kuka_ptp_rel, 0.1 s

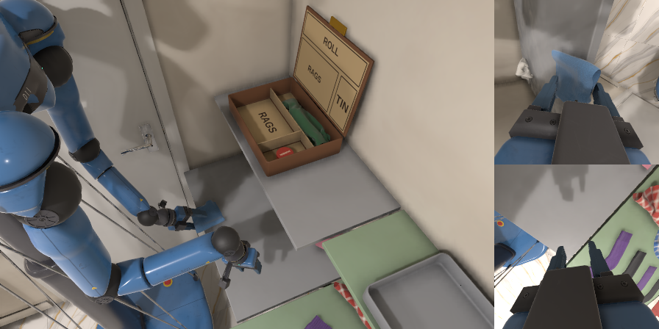R joints 4 -11 111 1 -85 -59, 423 -233 184, 26 1 -97, 79 -58 21, 45. L joints -57 -20 71 -67 -45 17, 323 108 16, 75 3 -66, -66 -2 -76, 69. Torso joints 840. Base. Camera 303 -669 1196, 20 63 -75, 93 -36 -5

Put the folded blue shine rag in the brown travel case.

L: PTP_REL {A1 -0.29, A2 -0.08, A3 0.16, A4 0.19, A5 -0.30, A6 -0.06}
L: GRIP(41.5)
